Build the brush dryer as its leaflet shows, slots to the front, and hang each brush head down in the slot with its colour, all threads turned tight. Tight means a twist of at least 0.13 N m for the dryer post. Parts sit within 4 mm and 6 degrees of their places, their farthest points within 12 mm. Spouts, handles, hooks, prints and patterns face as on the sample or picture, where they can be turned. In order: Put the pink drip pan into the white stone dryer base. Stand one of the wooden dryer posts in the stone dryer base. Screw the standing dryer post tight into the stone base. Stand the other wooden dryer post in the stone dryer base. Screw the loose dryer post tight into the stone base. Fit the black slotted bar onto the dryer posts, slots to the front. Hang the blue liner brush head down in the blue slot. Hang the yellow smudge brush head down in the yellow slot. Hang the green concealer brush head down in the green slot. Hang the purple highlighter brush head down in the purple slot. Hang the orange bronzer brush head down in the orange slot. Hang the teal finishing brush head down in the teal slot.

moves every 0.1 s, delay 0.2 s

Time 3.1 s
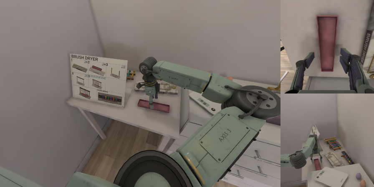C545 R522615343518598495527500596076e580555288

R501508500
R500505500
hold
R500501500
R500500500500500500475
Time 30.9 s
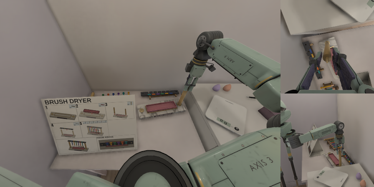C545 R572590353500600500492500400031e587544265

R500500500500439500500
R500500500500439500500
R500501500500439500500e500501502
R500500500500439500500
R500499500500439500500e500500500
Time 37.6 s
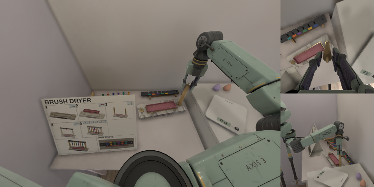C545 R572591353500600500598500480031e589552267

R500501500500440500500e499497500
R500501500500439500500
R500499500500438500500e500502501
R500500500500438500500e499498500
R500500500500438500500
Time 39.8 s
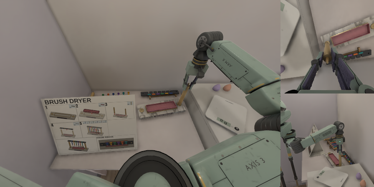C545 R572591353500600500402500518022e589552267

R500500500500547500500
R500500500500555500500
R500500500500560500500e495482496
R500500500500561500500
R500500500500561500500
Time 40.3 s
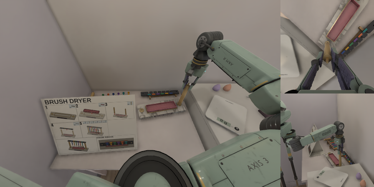C545 R572591353500600500438500579022e588549266

R500500500500562500500
R500500500500562500500e499497500
R500500500499561500500
R500500500499562500500e501503502
R500500500500561500500
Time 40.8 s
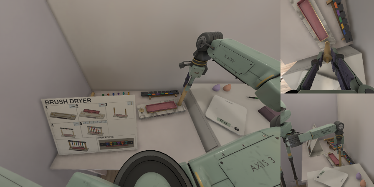C545 R572591353500600500543500590022e586542264

R500500500499561500500e500502501
R500500500499562500500e500501501
R500500500500561500500e500501501
R500500499500560500500e500500500
R500500499500561500500
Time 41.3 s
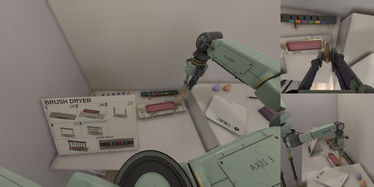C545 R572591353500600500600500501022e586542264

R500500499500562500500e501501499
R500500499500562500500e501502501
R500500500500562500500e502505502
R499500500500562500500
R499500500500562500500e500501501
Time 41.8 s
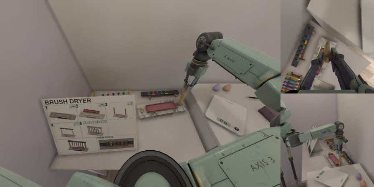C545 R572591353500600500545500411022e586542264

R499500500500560500500e500501500
R499500500500558500500
R499500500500551500500e499497499
R499500500500538500510e502505501
R499500500500508500509
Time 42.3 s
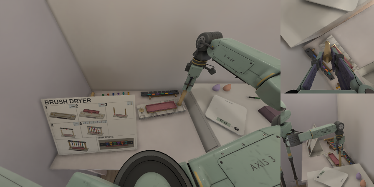C545 R572591353500600500442500419022e585541264

R500500500500479500500
R500500500500456500500
R500500500500445501500
R500501500500440501500
R501500500500439500500
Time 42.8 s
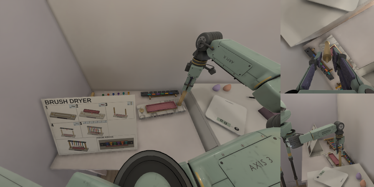C545 R572591353500600500460500408031e587544265

R500500500500438500500
R499500500500440500500e502507502
R500500500500440500500e500501502
R500500500500439500500
R500500500500439500500e500500499
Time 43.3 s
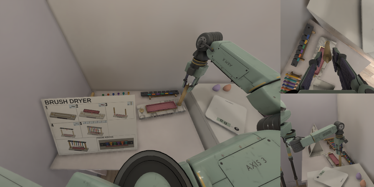C545 R572591353500600500564500423031e589551267

R500500500500439500500e500499498
R500500500500438500500
R500500500500438501500e500499499
R500500501500440501500
R500499500500438500500e501503499
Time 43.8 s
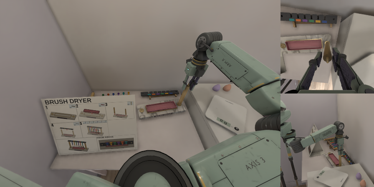C545 R572591353500600499597500523031e589552267

R500501500500439500500e499497498
R500501500500438500500
R500499500500440500500e501503500
R500500500500439500500e500498499
R500500500500438500500
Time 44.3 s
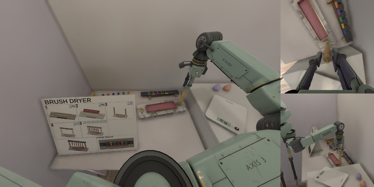C545 R572591353500600500522500598031e589551267

R500500500500439500500e500501500
R500500500500440501500e499496499
R500500500500441500500
R500500500500448500500
R500501500500460500488
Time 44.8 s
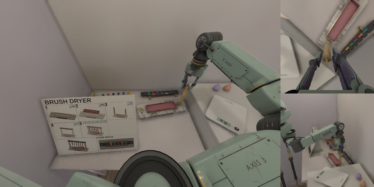C545 R572591353500600500423500563031e589551267

R500500500500476500500
R500499500500489500500
hold
hold
R500499500500516500500
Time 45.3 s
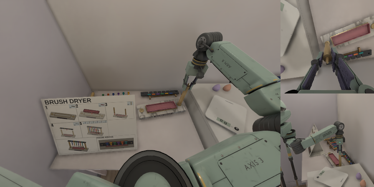C545 R572591353500600500402500518023e589554268

R500500500500532500495
R499500500500546500500
R499500500500556500500e496484496
R499500500500560500500
R500500500500562500500
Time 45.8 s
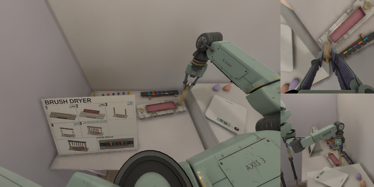C545 R572591353500600500423500563022e589552267

R500500500500562500500
R500500500500562500500
R500500500500562500500e496489499
R500500500500561500500e498495501
R500500500499561500500e498496501
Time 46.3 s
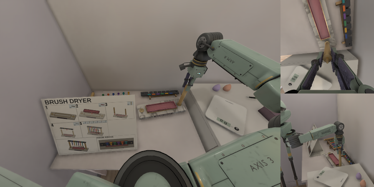C545 R572591353500600500522500597022e587544265

R500500500499561500500e500502502
R500500500499562500500
R500500500499562500500e501503502
R500500500500561500500
R500500500500561500500e500501501
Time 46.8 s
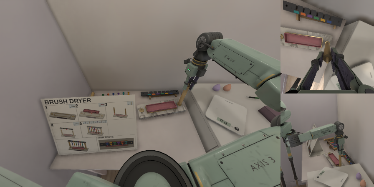C545 R572591353500600500597500523022e586542264

R500500500500562500500e500501501
R500500500500561500500e502505501
R500500500500561500500e501501501
R500500500500561500500e499498500
R500500500500563500500e500500500
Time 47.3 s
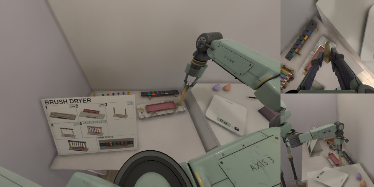C545 R572591353500600500564500424022e586543264

R500500500500561500500
R500500500500560500500e500501501
R499500500500559500500
R499500500500552500500e498495499
R499500500500538500510
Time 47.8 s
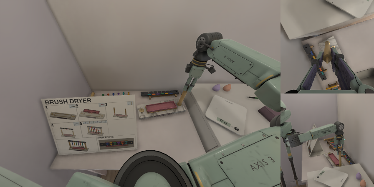C545 R572591353500600500459500409022e586542264

R500500500500509500509
R499500500500479500500
R500500500500456500500
R500500500500445500500
R501500500500440500500
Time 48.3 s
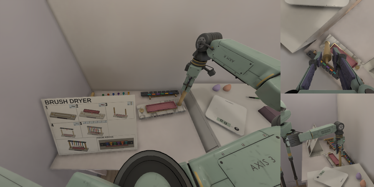C545 R572591353500600500442500419031e586541264

R500500500500438500500
R500500500500439500500
R500500500499439500500e504517505
R500500500500439500500
R500501500500438500500e500501501
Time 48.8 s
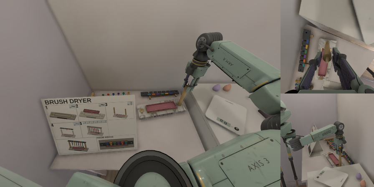C545 R572591353500600500545500411031e588548266

R500500500500438500500
R500499500500439500500e500500501
R500500500500439500500e500498498
R500500500500440500500
R499500500500439500500e500500500
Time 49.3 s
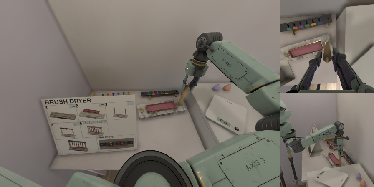C545 R572591353500600500600500502031e589552267

R500501500500439500500e499496499
R500500500500439500500
R500499500500439500500e500501500
R500500500500439500500e500499499
R500500500500438500500
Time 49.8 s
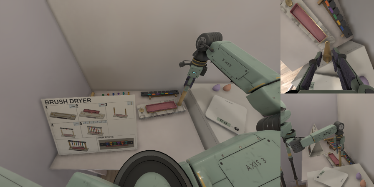C545 R572591353500600500543500590031e589551267

R500500500500440500500e500499500
R500501500500440500500e499496499
R500500499500439500500
R500500500500441500500e500500500
R500500501500450500500e499496500
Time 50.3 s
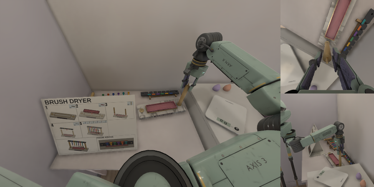C545 R572591353500600500437500578031e589551266

R500499500500461500488
R500500500500477500500
R500501500500490500500
R500500500500497500500
hold
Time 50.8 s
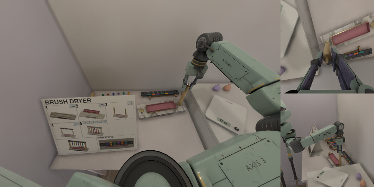C545 R572591353500600500402500519023e589552267

hold
R499500500500513500495
R499500500500528500500
R500500500500543500500
R500500500500555500500
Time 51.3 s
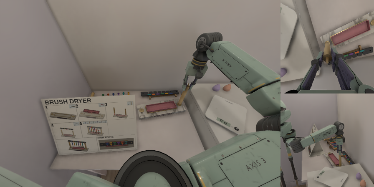C545 R572591353500600500405500530022e589552267

R500500500500561500500e495483496
R499500500500562500500
R499500500500560500500
R500500500500561500500e496490499
R500500500500562500500e498496500
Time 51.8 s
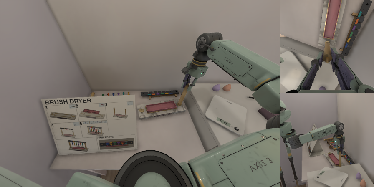C545 R572591353500600500474500596022e587545265

R500500500500562500500e499498501
R500500500500563500500e500500501
R500500500500561500500e500501501
R500500500500560500500e501503502
R500500500500562500500
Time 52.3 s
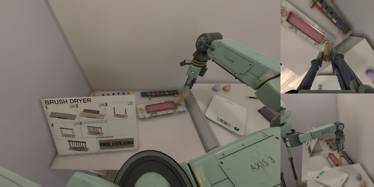C545 R572591353500600500575500566022e586542264

R500500500500561500500e501502500
R500500500500562500500
R500500500500561500500e501502501
R500500500500560500500e500501501
R500500500500560500500e500501501
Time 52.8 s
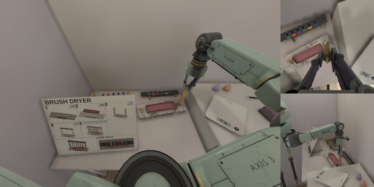C545 R572592353500600500592500461022e586542264

R500500500500562500500e500500500
R500500500500561500500e499497500
R500500500500561500500e500501500
R500500500500561500500
R500500500500560500500e501502500
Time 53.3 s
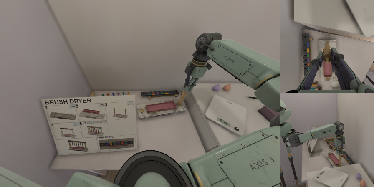C545 R572592353500600500507500400022e586542264

R500500500500549500500e502504501
R500500500500537500490
R499500500500523500500
R499500500500514500500
R500500500500509500500
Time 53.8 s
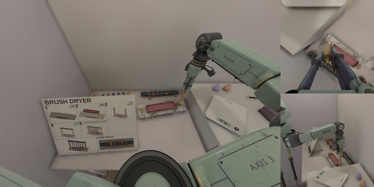C545 R572592353500600500430500429023e586542265

R500500500500506500500
R500500500500506501500
R500500500500506501500
R499500500500505500500
hold
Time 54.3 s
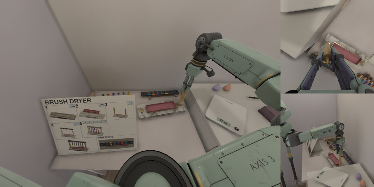C545 R572592353500600500423500436022e585541264

hold
R500500500500503500510
hold
hold
hold
R500499500
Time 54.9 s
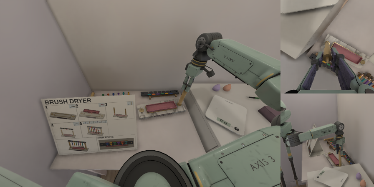C545 R572592353500600500422500438027e585541264

hold
hold
hold
R500494500
R500487500
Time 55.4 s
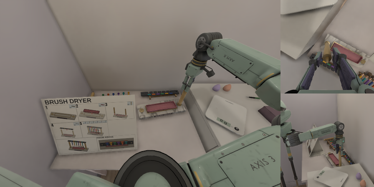C545 R572591353500600500421500439032e585541264

R500479500
R499474500
R496473500500496501500
R490476500499491502500
R477481500498478505500
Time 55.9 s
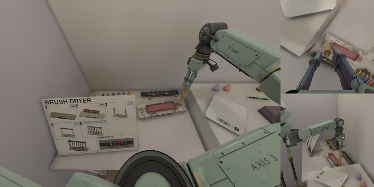C545 R572582353500600500421500438032e584537265

R463485501497464507497
R454489500496454509500e497512526
R449492500496450509500e495515531
R447497501497448509500
R446500501499449509500
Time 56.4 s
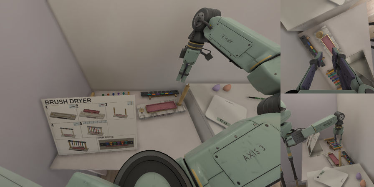C545 R555573353491599492468490406029e581538272

R446505502499451508500e488511531
R447509503500454507500e484503529
R447512504501457507500e483505529
R449513504501462507500
R448516504502465507500e482508527
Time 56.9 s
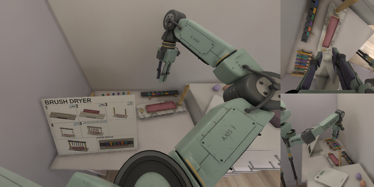C545 R527575354490598481555489417029e575543289

R448518504502468507500e480503524
R449519503503471506500
R450519503503474506500
R451520502503477506500
R450521501503479507500
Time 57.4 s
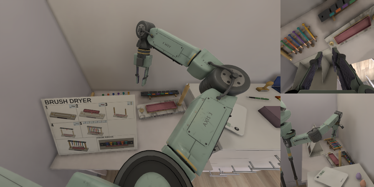C545 R499584356491597478593500463029e565547303

R449522501504481507500
R451521502504484507500
R451520501503486508500
R450520501503487508500
R450521502503489508500
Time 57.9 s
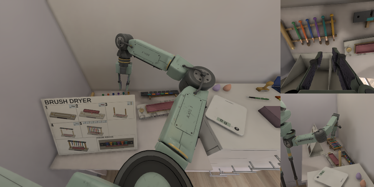C545 R473595357487597480599513499029e553555316

R449521501503491509500
R449521502503494509500
R450521503502496510500
R450521505502498510500
R449522506501500510500
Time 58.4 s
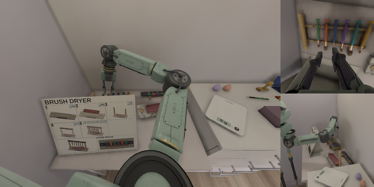C545 R446606357477595481595527517029e539563325

R450521508501503510500
R453522509500505510500e477524507
R458523509499506509500e479525506
R466523508499506507500
R478518505500505504500
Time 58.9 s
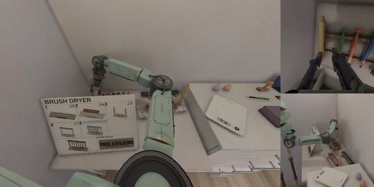C545 R420617361460590482589542515029e525573331

R489515502500503502500
R496507501
R500503500
hold
hold
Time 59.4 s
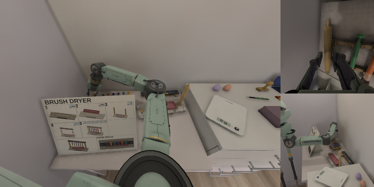C545 R411625362455588484588547510029e519581332

R500500501
hold
R499501500
R498504500
R496508500
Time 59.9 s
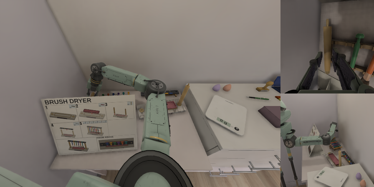C545 R412625362455588484588547510029e520581332

R495512499
R495512499
R496509499
R497506499
R498503499
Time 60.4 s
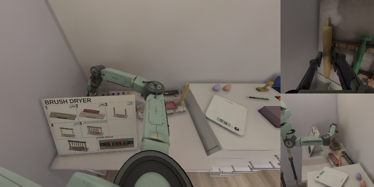C545 R409630362455588484588547510029e518583332

R499501500
hold
R500500500500500500487
R500501500
hold
hold
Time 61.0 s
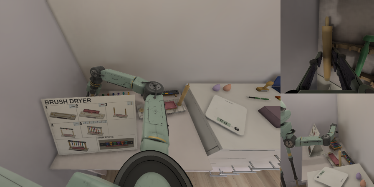C545 R409631362455588484588547510028e517584332

hold
hold
R500501500500500500490
hold
hold
